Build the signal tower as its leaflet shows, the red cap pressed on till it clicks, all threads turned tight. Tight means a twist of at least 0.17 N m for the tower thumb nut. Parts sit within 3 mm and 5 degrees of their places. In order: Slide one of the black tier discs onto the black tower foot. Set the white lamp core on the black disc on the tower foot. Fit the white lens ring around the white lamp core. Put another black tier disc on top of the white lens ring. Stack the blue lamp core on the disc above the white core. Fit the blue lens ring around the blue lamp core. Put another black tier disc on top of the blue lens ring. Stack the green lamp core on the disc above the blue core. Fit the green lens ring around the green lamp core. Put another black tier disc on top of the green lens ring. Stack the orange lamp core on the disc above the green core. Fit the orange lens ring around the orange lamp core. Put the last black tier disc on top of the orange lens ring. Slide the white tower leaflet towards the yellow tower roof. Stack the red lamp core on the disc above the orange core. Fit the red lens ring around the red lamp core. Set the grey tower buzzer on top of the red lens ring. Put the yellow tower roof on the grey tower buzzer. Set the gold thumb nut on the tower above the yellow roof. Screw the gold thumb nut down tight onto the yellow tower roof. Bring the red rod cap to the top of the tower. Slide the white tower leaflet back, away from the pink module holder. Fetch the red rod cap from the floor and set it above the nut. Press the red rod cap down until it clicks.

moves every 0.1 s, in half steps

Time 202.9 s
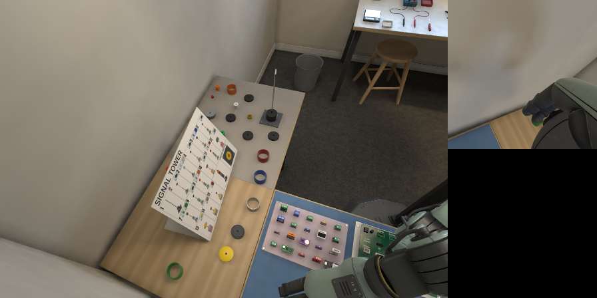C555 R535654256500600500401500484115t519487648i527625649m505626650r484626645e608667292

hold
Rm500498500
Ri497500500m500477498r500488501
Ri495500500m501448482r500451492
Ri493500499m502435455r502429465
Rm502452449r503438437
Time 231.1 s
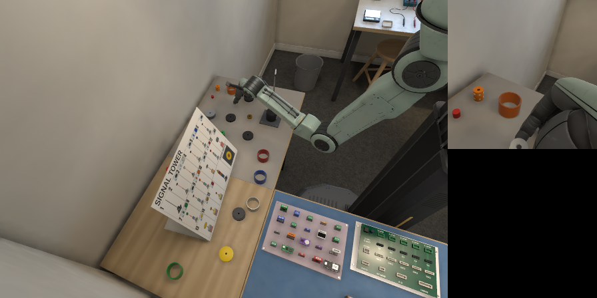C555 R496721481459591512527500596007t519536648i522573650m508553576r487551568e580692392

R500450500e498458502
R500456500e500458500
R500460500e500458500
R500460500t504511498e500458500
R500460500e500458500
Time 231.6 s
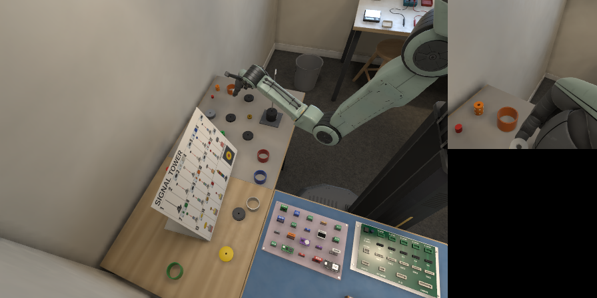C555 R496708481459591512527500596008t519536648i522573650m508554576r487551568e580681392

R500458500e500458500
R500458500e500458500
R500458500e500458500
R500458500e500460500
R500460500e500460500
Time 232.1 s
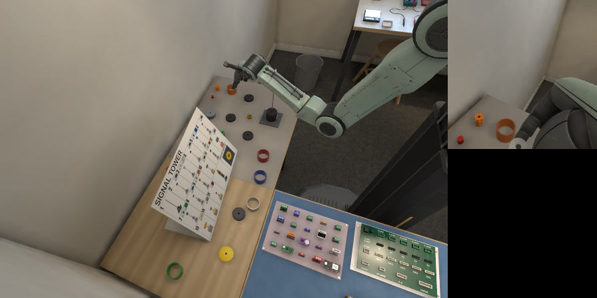C555 R496697481459591512527500596008t520536649i522573650m508554576r487551568e580669392

R500462500e502460500
R500470500e502460498
R500482500e503470497
hold
hold
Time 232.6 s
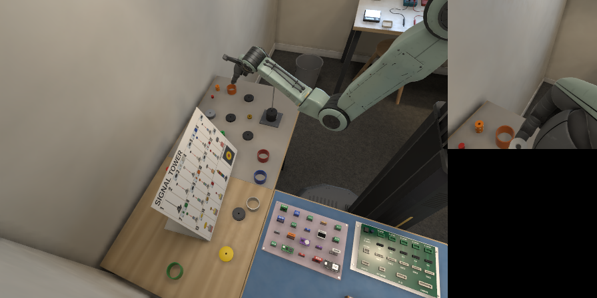C555 R496690481459591512527500596008t520536649i522573650m508554576r487551568e580661391

R500498500
hold
hold
R515480494500494500500
R530462489500488502500
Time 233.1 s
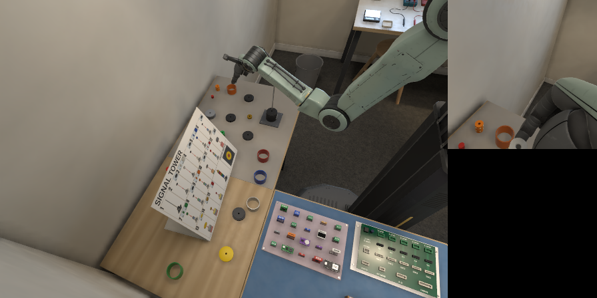C555 R497689480459591511525500597008t520536649i522573650m508554576r487551568e581661391

R552450484500480502500
R569444480500474500500
R577440476500470500500
R579440476498468502500
R581440477498468502500
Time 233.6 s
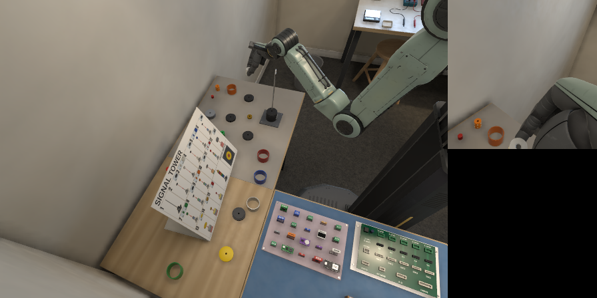C555 R515674474456590501502500600008t520536649i522573650m508554576r487551568e593665386

R581438477500468500500
R579436478500466498500
R577438478500466498500
R574448475500468498500
R569464470500470498500
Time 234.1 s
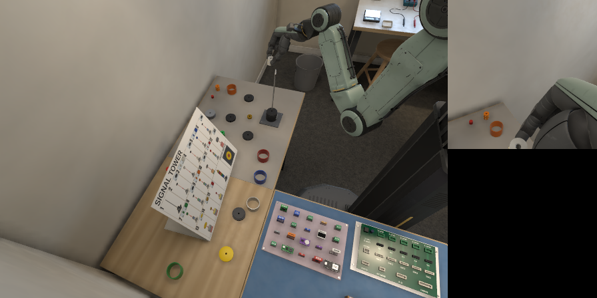C555 R536657467458590489472499596008t520536649i522573650m508554576r487551568e599665387

R556480469498476498500t501511497
R543490474498482498500
R523496484
R507500496
hold
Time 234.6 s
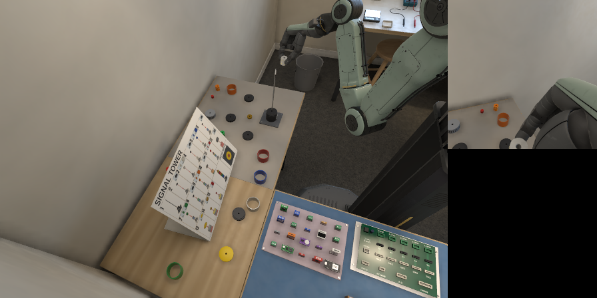C555 R546655461461590483459499591008t519536649i522573650m508554576r487551568e602666387

hold
R480500494500500498500
R462500486498500498500
R462500486498500498500
R473502492
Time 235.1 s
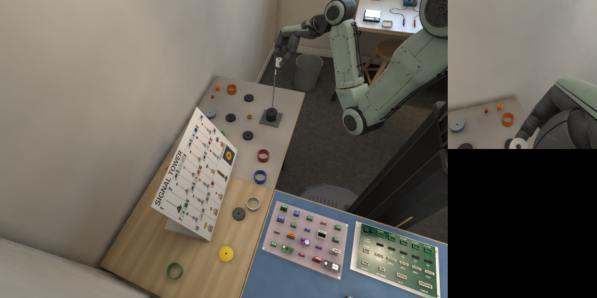C555 R540655459462591482459501591008t519536649i522573650m508554576r487551568e600665387

R487508497
R498514498
R500516498
R500512500
R500512500
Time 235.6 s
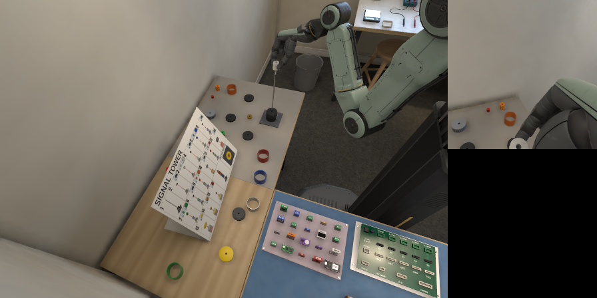C555 R539658459462591482459501591008t519536649i522573650m508554576r487551568e601666385

R500516500
R500526500
R500536500
R500554500
R500570500
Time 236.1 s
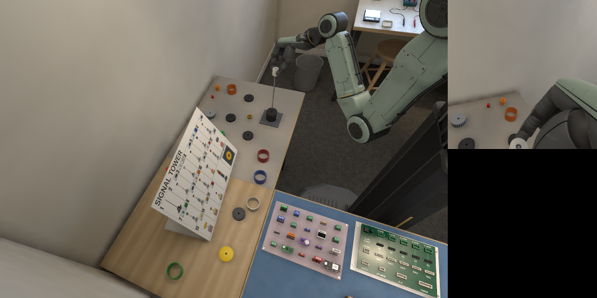C555 R539665459462591482459501591008t519536649i522573650m508554576r487551568e603667379

R500582500
R500590500
R500594500t503512497i501490497
R500596500
R500596500
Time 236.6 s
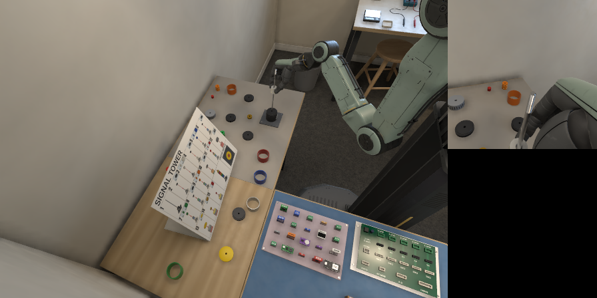C555 R538692459462591481459502591008t520536649i521573650m508554576r487551568e607667368

R500594500
R500588500
R500580500
R500566500
R500552500
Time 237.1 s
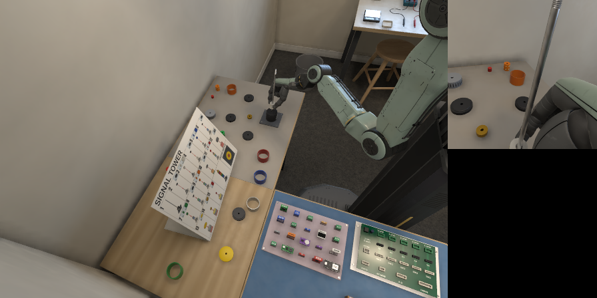C555 R538715459462591481459501591008t520536649i521573650m508554576r487551568e609667364

R500536500
R500522500
R500510500
hold
hold
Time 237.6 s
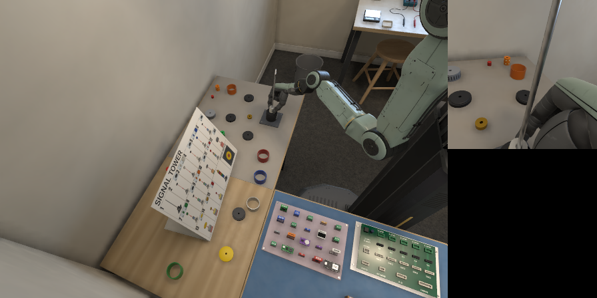C555 R538720459462591482459501591008t520536649i521573650m508554576r487551568e609667364

R500502500500502500500t501509498i501493498
R500502500500504500500t500503499i500498499
R500500498500506498500t500499500i500501500
R500500498500506498500
R500500500500506500500t500499500i500501500
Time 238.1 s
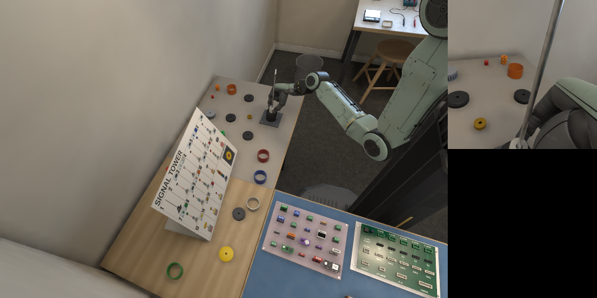C555 R538720459462591483462501593011t520535649i521575650m508554576r487551568e610667363

R502494502t500499500
R509472504502502502500t500497500i499503500
R516444509t500494500i499507500m500499503r500499503
R518420508t500491500i499510500m500499504r500498507
R514402507t500490500i499512500m500499509r500497508
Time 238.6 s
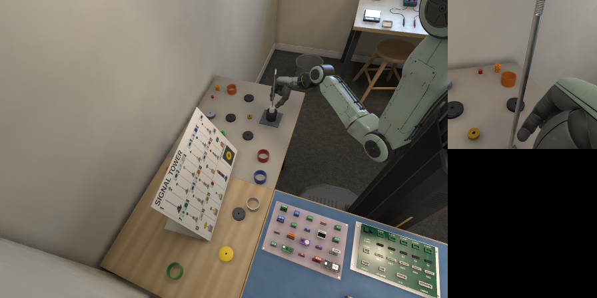C555 R541709460461591485465500594019t520529649i520581650m508553578r487550571e610667362

R507394505t500489500i499512500m500499505r500498508
R502390502t500489500i500512500m500500507
R495390497t500488500i500511500m500500506r500500503
R490392490498502500500t500488500i500511500r500500502
R479394482498504500500i500509500
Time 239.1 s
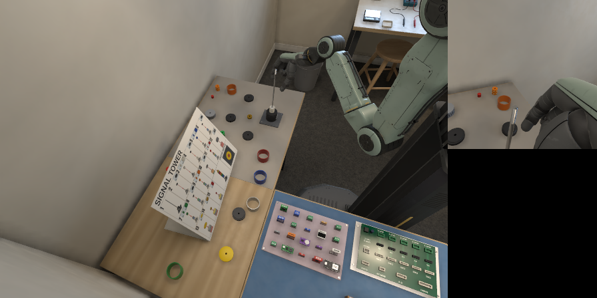C555 R541680460460591486466500594045t520512649i520599650m508553589r487548579e607667369

R469398474500508500500
R458408460500510500500
R449420448498512500500
R444442443498514500500
R445462441498514500500
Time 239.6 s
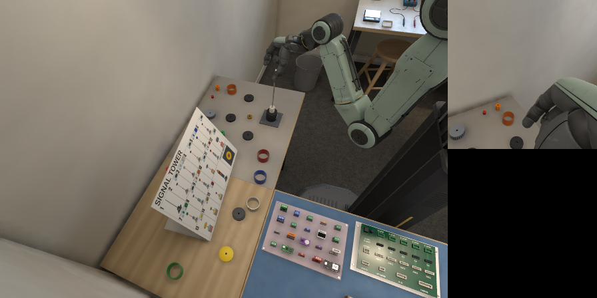C555 R530657449459591491477500597052t520507649i520605650m508553589r487548580e602667376

R447476438498514500500
R451488437500512500500
R453498437500510500500
R454508435498510502500
R455518430498510502500
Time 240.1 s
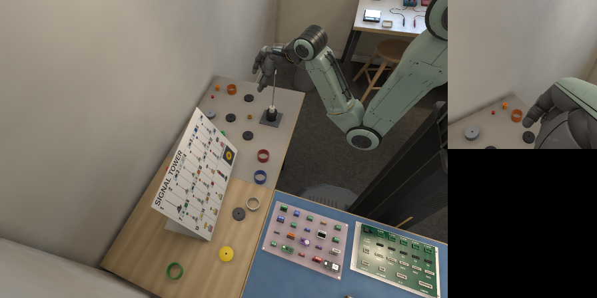C555 R516654431458591496489499599052t520507649i520605650m508553589r487548580e599667374

R458524425498508500500
R462532423498506500500
R465540418500506500500
R470548414
R474554414498500500500
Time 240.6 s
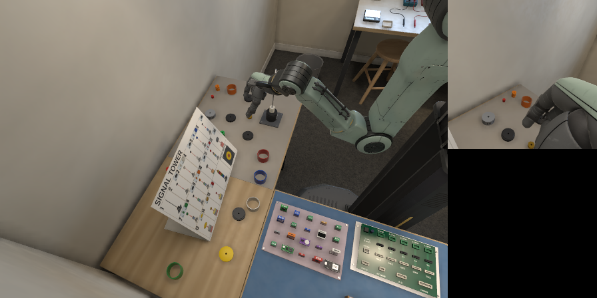C555 R506664410458591499496499600052t520507649i520605650m508553589r487548580e603667371

R482562412
R491566414498496498500
R499568416498494498500
R504570417498492500500
R510572420498488500500
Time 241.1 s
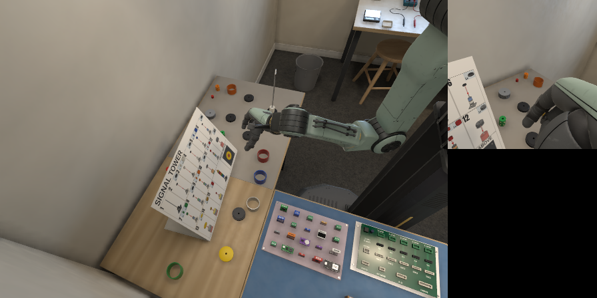C555 R504682386458591498493499600052t520507649i520605650m508553589r487548580e612667371

R515572423498486500500
R521574423498486498500
R524576425498486498500
R524576427498484498500
R527578428498482498500
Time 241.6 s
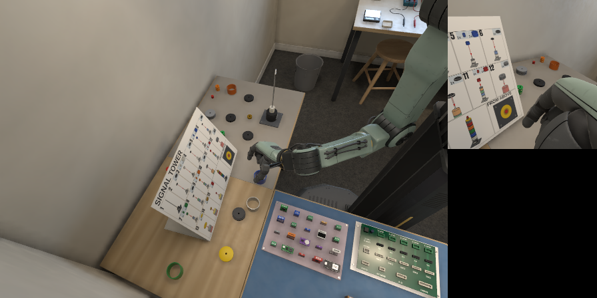C555 R509702364458591493480499598052t520507649i520605650m508553589r487548580e619666376

R527576430498482500500
R527574436498484498500
R519566448498486498500
R512554462498490498500
R505532478
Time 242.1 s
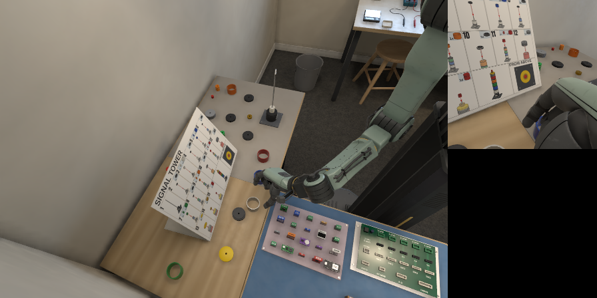C555 R515720349459590488468498595052t520507649i520605650m508553589r487548580e620666381

R503510493498498498500
R500500500
hold
R498502500t500502500i500499500
R491514498t500505500i500496500
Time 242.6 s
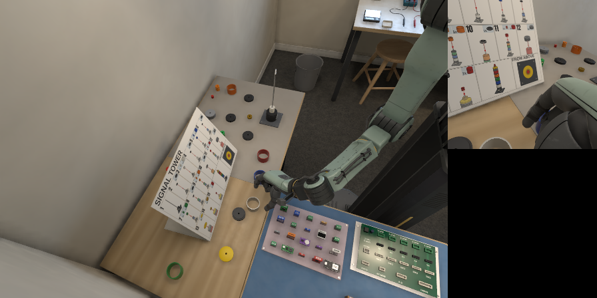C555 R515722347460591486467500594052t520508649i520605650m508553589r487548580e620666380

R482528494t500505500
R478534493t500504500i500496500
R476532493t500504500i500496500
R480526494t500504500i500496500
R485522495t500499500i500500499
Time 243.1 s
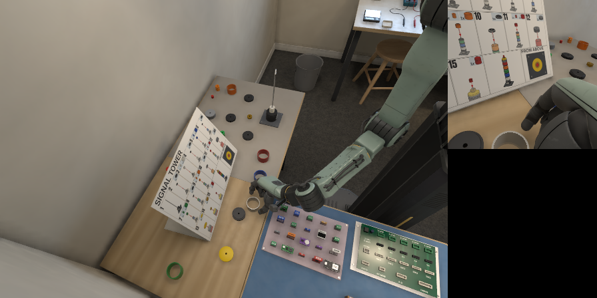C555 R510730346460591486467500594042t520514649i520598650m508553589r487548580e615666376

R489516496t500503500i500496500m500500499r500500499
R491512498t499500500i500499500m499500500r500501500
R496506499t500501500i500498500
Rt500506500i500494500m500500499r500500499
R500500500t500501500i500499500m500500501r500499500
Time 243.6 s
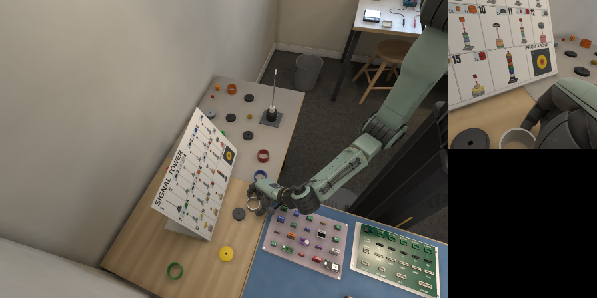C555 R508733345460591486467500594039t519516649i520595650m508553589r487549579e613667375

hold
Rt500500499i500499500m500500501r500500501
Rt500504500i500495500
R500502498i500495500
Rt500505500i500495500
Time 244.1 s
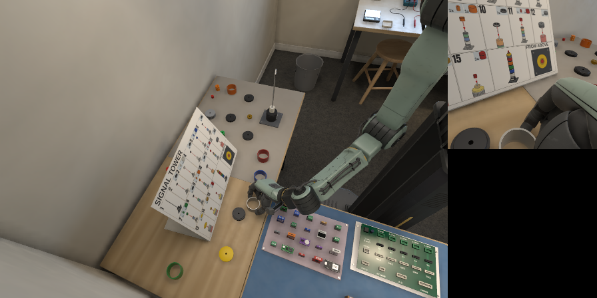C555 R508734345460591486467500594032t519520649i520591650m508553590r487548580e613667375

Rt500504500i500495500
Rt500501500i500498500
Rt500505499i500495499m500500498r500500498
R500492500t501509499i501492499m500499496r500500496
R498482500t501510499i501491499
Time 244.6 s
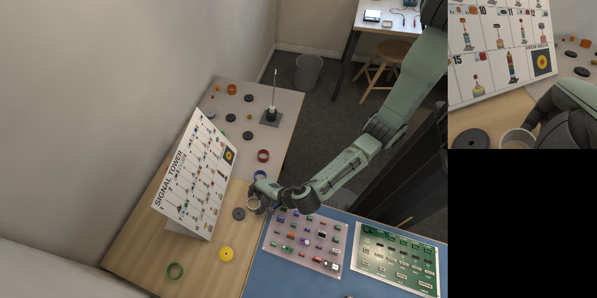C555 R508732345460591486467500594029t519522649i520589650m508552587r487548577e613667375

R497464507t501511499i501489499m500500496r500500496
R495448515i501489498m500500496r500500497
R487434534m500500496r500500497
R481428553m500500496r500501497
R477428571
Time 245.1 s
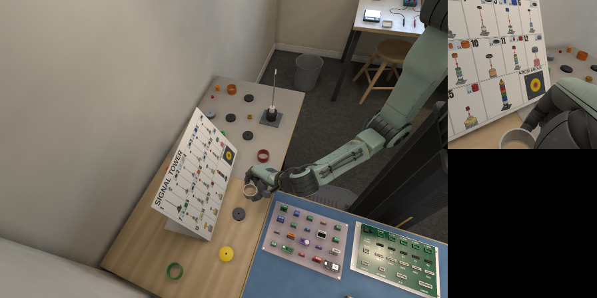C555 R505716354461591486467500594029t519522649i520588650m508552581r487549572e616666376

R478432581500502500500t501511498m500500496r500501497
R479438587502502500500
R483440588m500501497r500501497
R489442589502500500500
R498442591
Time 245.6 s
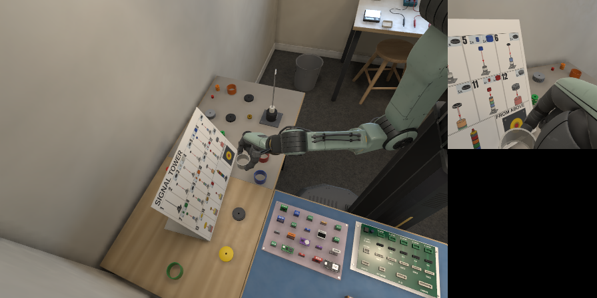C555 R500699378462591486467501594029t519522649i520588650m508553577r487550569e619666373

R506442591m500501499r500502499
R513442591502500502500
R521442590502498500500
R526442586502498500500
R532444585502498502500
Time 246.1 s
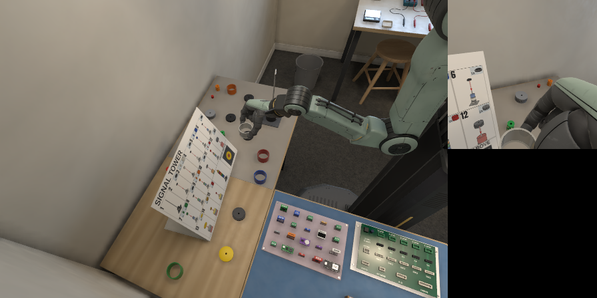C555 R505683403462591485465500594030t519522648i520588650m508554576r487552568e619666368

R535446582500498502500
R538448577500498500500
R542450575502498500500
R544454574502498500500
R546454574500498500500
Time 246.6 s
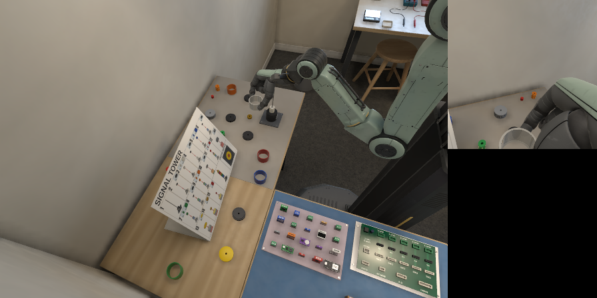C555 R517669424461591484462500593030t519522648i520588650m508554576r487552568e614667365

R548454573500498500500
R548456575500498500500
R548458577500496500500
R551458579
R551460581502498500500
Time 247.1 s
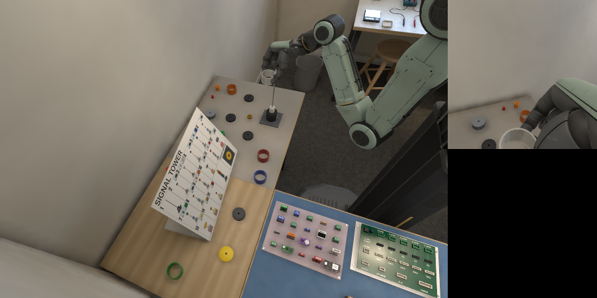C555 R531657445461590482459500591030t519522648i520588650m508554576r487552568e603667375

R546468578
R540482567
R527502545
R514516524
R504512509
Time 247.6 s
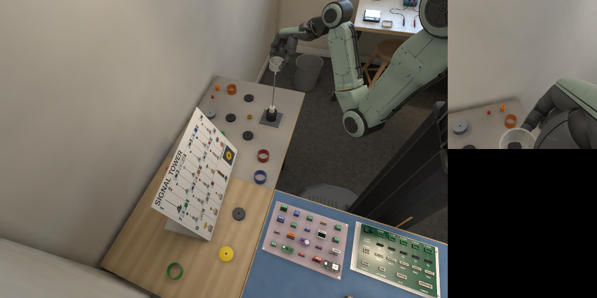C555 R539656458461590482459500591030t519522648i520588650m508554576r487552568e600666386

hold
hold
R500534500
R500568500
R500588498
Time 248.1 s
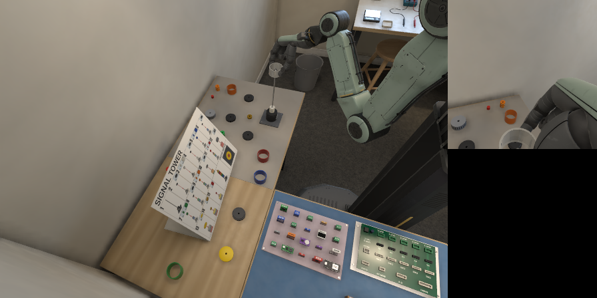C555 R539665459461591483459500591030t519522648i520588650m508554576r487552568e602666380

R500596498
R500600500
R502600500
R502600500
R500600500
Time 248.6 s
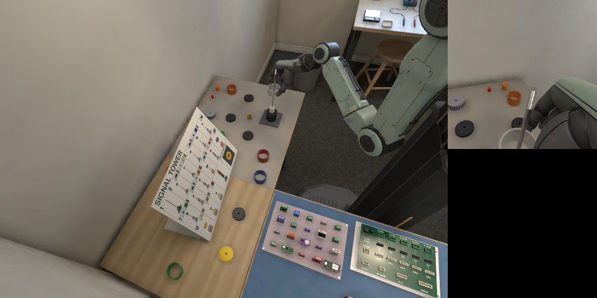C555 R539692459461591482459500591030t519522648i520588650m508554576r487552568e608667367

R500598500
R500596500
R500584500
R500568500
R500550500
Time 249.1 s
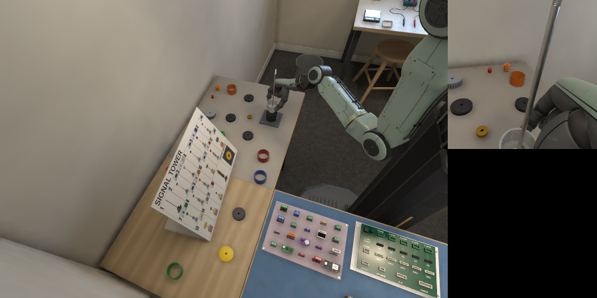C555 R538715459461591482459500591030t519522648i520588650m508554576r487552568e609667363

R502536500
R502524500
R500516500
R500510500
R500506500
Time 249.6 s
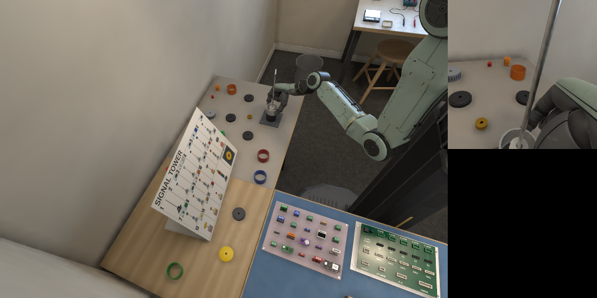C555 R539720459461591483459500591030t519522648i520588650m508554576r487552568e609667363

R500504500
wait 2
Rt500509499i501492499
Rt499500502i500502502m500500502r500499500
Rt500485502i500520502m500499506r500498503
Rt500474501i499529500m500498509r500499506
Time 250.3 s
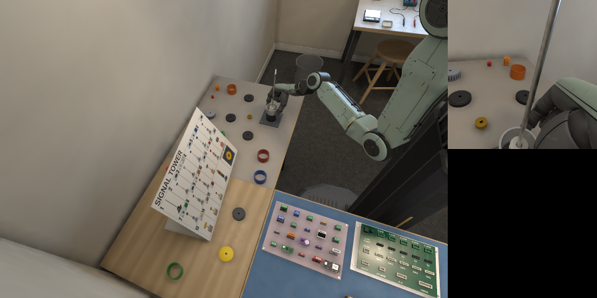C555 R539721459461591483459500591042t519515651i519599652m508553580r487551569e609667363

Rt501469498i500531497m500499510r500499506
Rt500478497m500500507r500499507
Rt500489497i501509498m500500505r500499506
Rm500500502r500498505
Rr500499503
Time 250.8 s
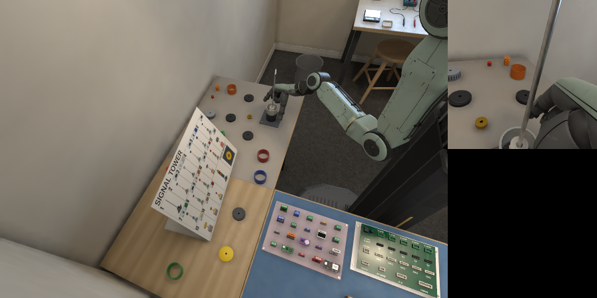C555 R539721459461591483459500591081t519488648i520624649m508552589r487549579e609667363

R510490500500498500500t500505501i500497501
R529474500500496500500t500508501i500493501
R550462495498492502500t500511501i500490501
R567456480498486502500t500511500i500490500
R572456463498478502500t500511500i499490500
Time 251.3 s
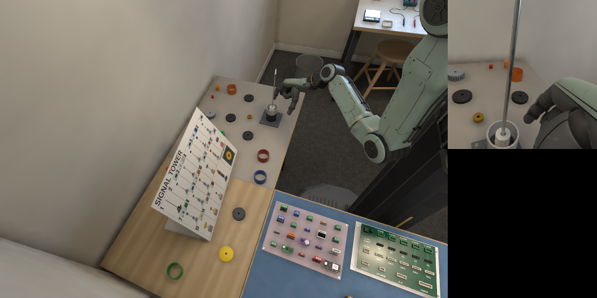C555 R551712456462590479452499588062t519501649i520612650m508552589r487548580e609666360

R562460449498474500500t500511500i499490500
R540464442498472500500t500509499i500489497
R514466435496470501500t500510493i500489491
R484470432496470501500t502509491i501493493
R458478432498472500500t501505500i500497502m500500499r500500499
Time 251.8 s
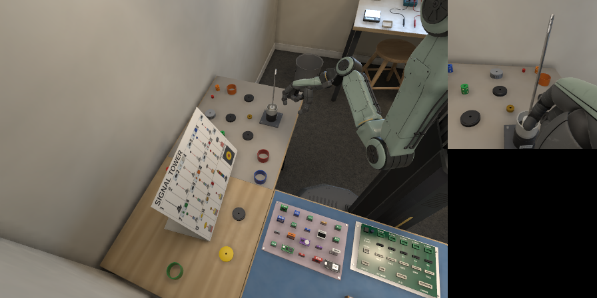C555 R555703438467589469431499572038t520517642i520596643m508552589r487548580e608666353

R434488437498474500500t500495505i500502500m500501500r500499500
R418500447498480500500t499495504i501498493r500500501
R410516465t499501494i500498492m500500501r500500501
R406532485500498500500i500499495
R411546504502506500500t500505493i499500500
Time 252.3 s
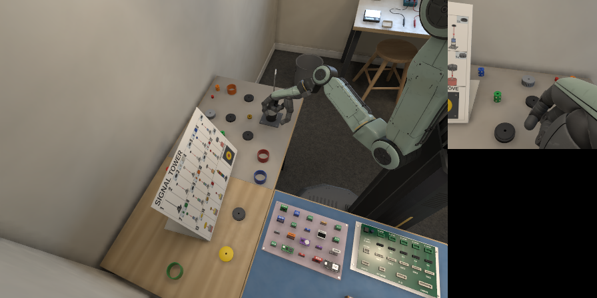C555 R535705428472590465423501564039t520516642i520594638m508553590r487548580e614666355

R417556521502514500500t500505499i501496499m500500498r500500498
R427564531502520500500t500501497i500499500m500500499r500500499
R437566537502522502500t500502499i500497499r500500499
R450562532502518502500t500505499i500496499m500500497r500500497
R462554521504514499500t500499498i500502500m500500501r500500501
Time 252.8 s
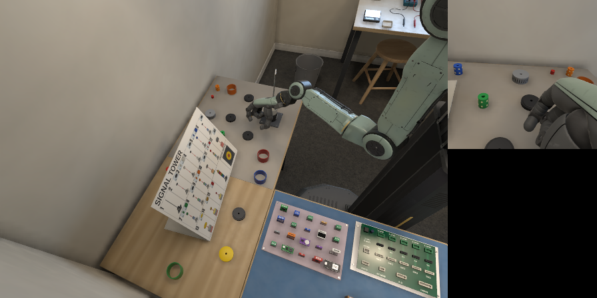C555 R517722436468590470433501574033t520520638i521591638m508553588r487548578e610667365

R476538512504510499500
R489516505
hold
R500500500
hold
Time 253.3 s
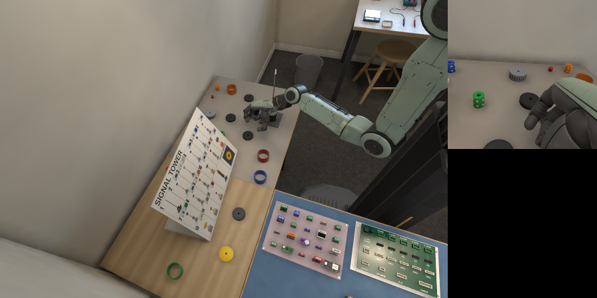C555 R514727438468591473436500577036t520518636i520594638m508553589r487548580e609667367

R495510497
R487524489
R480530486
R480532486
R483530488
